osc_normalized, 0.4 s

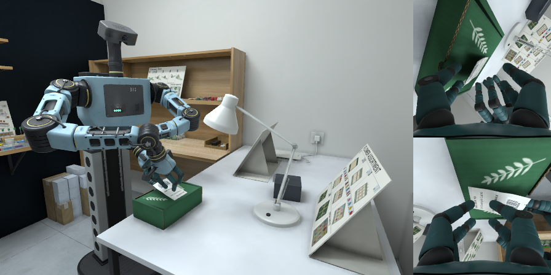R 484 -50 870, -6 47 -88, -99 -13 0, 23, tips 19 -20 131, 19 20 131, -19 20 131, -19 -20 131. L 411 -25 870, 78 18 -60, 42 55 72, 69, tips 18 43 131, 19 -43 131, -19 -43 131, -19 42 131. Base. Camera 1084 -568 1212, -63 75 -21, 77 64 1

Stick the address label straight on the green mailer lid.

[-0.015, 0.086, -0.153, 0.000, 0.000, 0.000, 0.57, 0.000, 0.000, 0.000, 0.000, 0.000, 0.000, 0.000, 0.000, 0.000, 0.000, 0.000, 0.000, 0.008, -0.002, -0.006, 0.000, 0.000, 0.000, -0.24, 0.000, 0.000, 0.000, 0.000, 0.000, 0.000, 0.000, 0.006, -0.003, 0.000, 0.000, 0.000, 0.000, 0.000, 0.000]
